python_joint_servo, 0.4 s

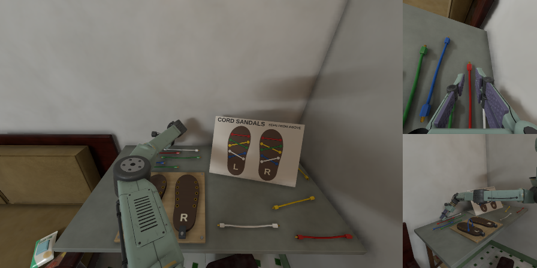R joints -42 92 102 57 126 80 -122, 926 325 53, 22 65 -72, 94 5 34, 23. Torso joints 618. Base. Camera 245 6 609, 84 6 -54, 7 -100 0
arm.servo_j([-0.736, 1.606, 1.783, 0.992, 2.198, 1.395, -2.122])
arm.gripper.move(0.023)
torso.move(0.618)
base.move(0.000, 0.000, 0.000)

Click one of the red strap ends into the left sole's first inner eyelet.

arm.servo_j([-0.742, 1.602, 1.786, 1.000, 2.205, 1.385, -2.127])
